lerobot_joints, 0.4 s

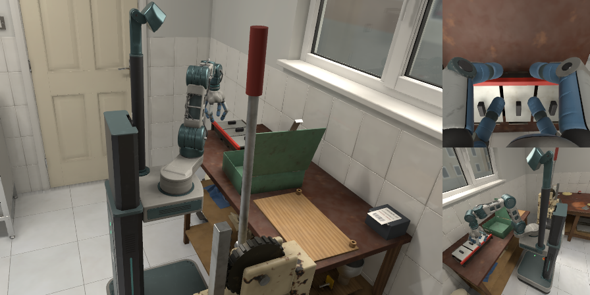R joints -48 -9 7 97 16 71 -2, 410 410 193, 11 1 -99, 72 69 9, 60, tips 0 -39 158, 40 0 158, 0 40 158, -39 0 157. Torso joints 580. Base. Camera -342 -1219 915, 40 80 -45, 91 -41 8
{"j1.pos": -47.9, "j2.pos": -9.1, "j3.pos": 7.0, "j4.pos": 97.2, "j5.pos": 15.9, "j6.pos": 70.9, "j7.pos": -2.2, "grip.pos": 37, "thumb_x.pos": 0.0, "thumb_y.pos": -39.2, "thumb_z.pos": 157.5, "index_x.pos": 39.5, "index_y.pos": 0.0, "index_z.pos": 157.9, "middle_x.pos": 0.0, "middle_y.pos": 39.7, "middle_z.pos": 157.7, "ring_x.pos": -39.4, "ring_y.pos": 0.0, "ring_z.pos": 157.1, "t1.pos": 580.2, "forward.pos": 0.0, "left.pos": 0.0, "turn_left.pos": 0.0}

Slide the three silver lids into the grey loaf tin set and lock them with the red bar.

{"j1.pos": -50.3, "j2.pos": -7.0, "j3.pos": 6.1, "j4.pos": 97.3, "j5.pos": 17.1, "j6.pos": 72.1, "j7.pos": -3.0, "grip.pos": 37, "thumb_x.pos": 0.0, "thumb_y.pos": -39.7, "thumb_z.pos": 157.4, "index_x.pos": 39.8, "index_y.pos": 0.0, "index_z.pos": 157.5, "middle_x.pos": 0.0, "middle_y.pos": 39.9, "middle_z.pos": 157.7, "ring_x.pos": -40.6, "ring_y.pos": 0.0, "ring_z.pos": 156.5, "t1.pos": 580.3, "forward.pos": 0.0, "left.pos": 0.0, "turn_left.pos": 0.0}
